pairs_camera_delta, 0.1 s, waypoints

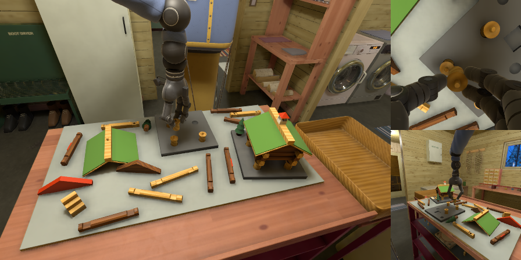R -75 -39 769, -5 76 65, 51 -54 67, 22, tips 0 -24 176, 15 21 178, -15 20 178. Base. Camera 617, 5 -76 -65

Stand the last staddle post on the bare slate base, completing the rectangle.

position x=+52 y=-41 z=+74 rotation rx=+0.6 ry=+0.6 rz=+0.9 grip=-15 thumb thumb_x=+0 thumb_y=+7 thumb_z=-2 index index_x=+0 index_y=-5 index_z=-2 middle middle_x=+0 middle_y=-6 middle_z=-2 | base forward=+0 left=+1 turn_left=+0.0
